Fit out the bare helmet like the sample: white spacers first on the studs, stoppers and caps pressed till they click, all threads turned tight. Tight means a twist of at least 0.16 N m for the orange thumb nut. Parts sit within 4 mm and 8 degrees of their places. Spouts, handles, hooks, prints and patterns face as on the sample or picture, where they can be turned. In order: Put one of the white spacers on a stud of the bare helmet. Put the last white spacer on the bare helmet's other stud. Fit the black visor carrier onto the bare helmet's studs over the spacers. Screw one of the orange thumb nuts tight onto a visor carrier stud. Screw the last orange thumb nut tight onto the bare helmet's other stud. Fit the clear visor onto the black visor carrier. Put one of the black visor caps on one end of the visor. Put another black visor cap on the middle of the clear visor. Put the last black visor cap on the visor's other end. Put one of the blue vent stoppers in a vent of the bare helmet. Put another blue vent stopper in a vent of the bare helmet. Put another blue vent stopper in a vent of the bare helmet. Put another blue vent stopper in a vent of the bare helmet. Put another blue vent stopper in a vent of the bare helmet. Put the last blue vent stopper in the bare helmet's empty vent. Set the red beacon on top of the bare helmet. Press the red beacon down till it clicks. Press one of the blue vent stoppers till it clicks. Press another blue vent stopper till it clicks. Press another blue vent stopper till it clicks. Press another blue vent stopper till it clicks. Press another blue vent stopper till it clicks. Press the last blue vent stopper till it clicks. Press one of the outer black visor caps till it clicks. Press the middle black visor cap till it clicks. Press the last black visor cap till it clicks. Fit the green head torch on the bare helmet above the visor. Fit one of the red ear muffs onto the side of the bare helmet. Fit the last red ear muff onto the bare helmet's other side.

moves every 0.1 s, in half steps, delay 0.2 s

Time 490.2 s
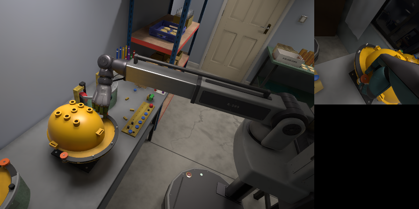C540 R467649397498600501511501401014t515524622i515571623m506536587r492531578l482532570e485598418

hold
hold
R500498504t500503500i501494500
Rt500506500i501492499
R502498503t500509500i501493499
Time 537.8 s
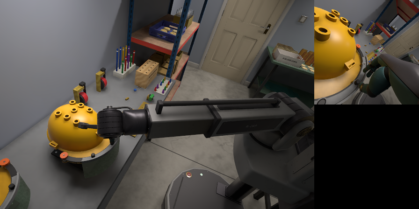C540 R484641359500600500511500599035t515518624i522580624m505556617r491531578l481532570e508591338

hold
R499500503t500495499m500497493
Rm500499497
R501500506t500504500i500498501
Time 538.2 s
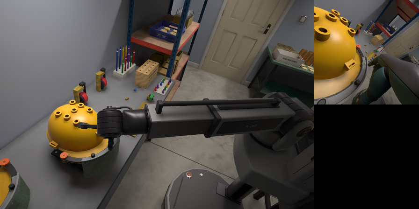C540 R484641359500600500511500599064t515491622i516603619m506537589r491531578l481532570e508591338

R513498518t500508500i500495502
R526498536500502500500t500510500i500492502
R541500557500510500500t500510500i500490503
R548508574500516500500t500510495i500490498
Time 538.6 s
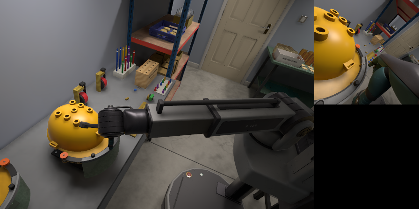C540 R486641362500600500511500599057t515496622i515599620m506536587r491531578l481532570e511591341

R550518589500522500500t500511488i500491494
R549528594500528500500t500510487i500491488
R543536596501530502500t501509490i501491486
R535540595503528501500t501509494i501491490
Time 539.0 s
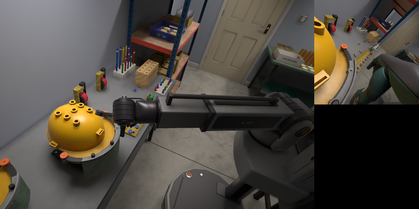C540 R496644379499600500525500597036t515510614i515586617m506536587r491531578l481532570e518594357

R534546596502528499500t501509495i501490495
R531550596500530500500t501510497i501490499
R526552596503530501500t501504498i501494499
R524550595503528501500t501504499i501495499
